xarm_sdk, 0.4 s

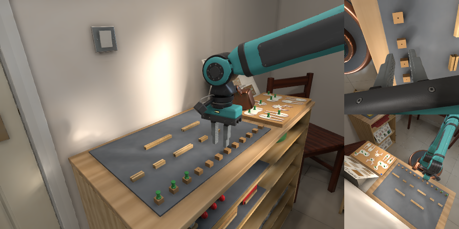R 471 192 68, 0 -1 -100, 94 35 0, 26. Base. Camera 47 574 377, 83 -43 -35, -48 -88 -6
arm.set_servo_cartesian([471.3, 192.3, 68.2, -179.8, 0.6, 110.3])
arm.set_gripper_position(199)
base.move(0.0, 0.0, 0.0)

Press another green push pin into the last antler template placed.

arm.set_servo_cartesian([442.6, 309.9, 66.1, -179.8, -0.1, 110.3])
base.move(0.2, -0.1, 0.0)
